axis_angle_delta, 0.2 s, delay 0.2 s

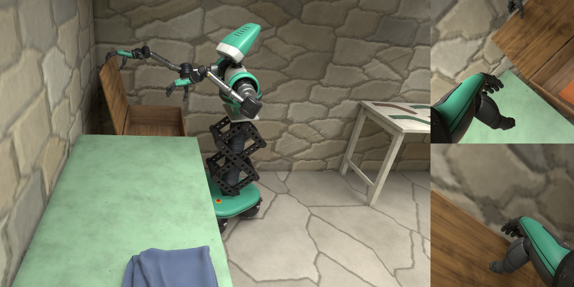R 815 -125 1167, 62 1 -78, 78 1 62, 75, tips 15 2 124, 21 92 125, 4 92 125, -12 92 122, -28 93 108. L 441 236 1105, 21 -5 -98, -94 25 -22, 74, tips 15 -2 124, 21 -91 125, 4 -91 125, -13 -93 121, -27 -90 109. Base. Camera 613 1967 1750, -21 -86 -47, -98 18 11

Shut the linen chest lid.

right position: 2.7 -0.5 -0.8; rotation: 0.25 -0.97 -0.01 1.5; thumb: 0.0 0.0 0.0; index: 0.0 0.0 0.0; middle: 0.0 0.0 0.0; ring: 0.0 -0.1 0.0; little: 0.0 0.0 0.0
left position: 0.0 0.0 0.0; gripper: 7.4; thumb: 0.0 0.0 0.0; index: 0.0 0.0 0.0; middle: 0.0 0.0 0.0; ring: 0.0 0.0 0.0; little: -0.1 -0.3 -0.1
base: 0.0 0.0 0.0
